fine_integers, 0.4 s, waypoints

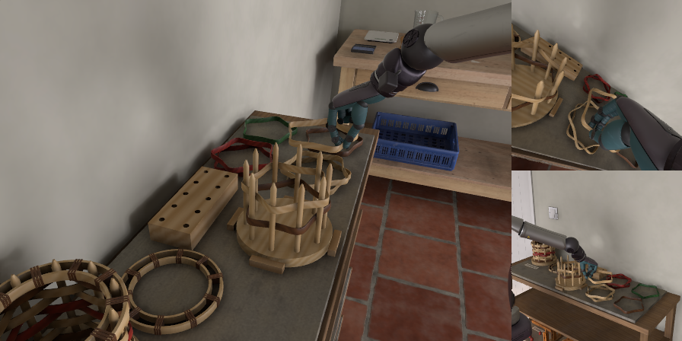R 493 -136 137, 0 0 -100, 99 -17 0, 0, tips 16 42 124, 25 53 125, 7 53 126, -10 40 59, -21 40 53. Base. Camera 390 637 525, 31 -80 -52, -93 -36 1
49323,-13631,13705,23986,20240,57,0,1564,4163,12432,2479,5280,12474,727,5285,12552,-975,4006,5894,-2132,3965,5314,0,0,0

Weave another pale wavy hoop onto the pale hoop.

49392,-11231,20018,22045,22418,179,0,2126,8161,10000,1881,3542,11568,427,3185,11252,-977,4161,5606,-2117,4036,5227,9,-5,2
